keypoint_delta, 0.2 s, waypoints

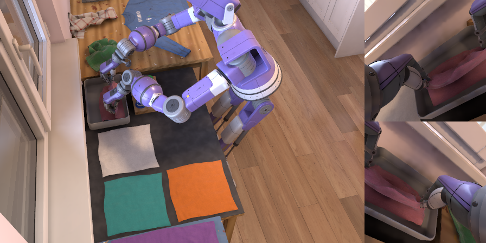R -380 1338 1339, -4 100 0, -97 -4 -22, 0, tips 16 41 125, 22 51 126, 5 51 126, -13 47 122. L -341 1336 1158, -4 100 -1, 98 4 22, 0, tips 13 -42 124, 22 -50 126, 4 -50 126, -13 -47 122. Base. Camera 1392, 0 78 63, 100 1 0

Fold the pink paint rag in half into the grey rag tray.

R503497501504500501496500499t506545473i495471485m500486492r500501500 L503498501504500501496500499t508460474i496527485m501515491r500500500
